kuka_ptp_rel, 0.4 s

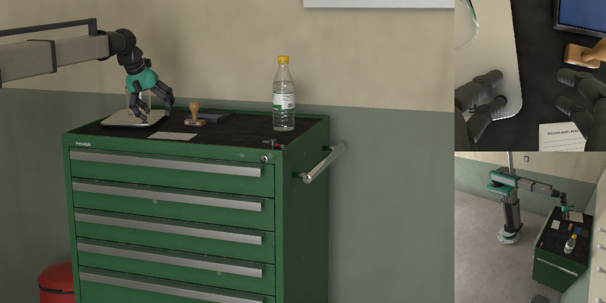R joints -84 173 204 -7 -64 77, 180 958 53, 16 43 -89, 97 10 23, 59, tips 19 -38 147, 18 38 146, -18 38 146, -18 -38 146. Torso joints 901. Camera 1248 -1007 502, -38 89 -25, 92 39 -2

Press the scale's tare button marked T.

PTP_REL {A1 0.02, A2 0.8, A3 0.7, A4 0.07, A5 -0.15, A6 -0.05}
GRIP(59.7)
SET_torso({t1 -8.4})
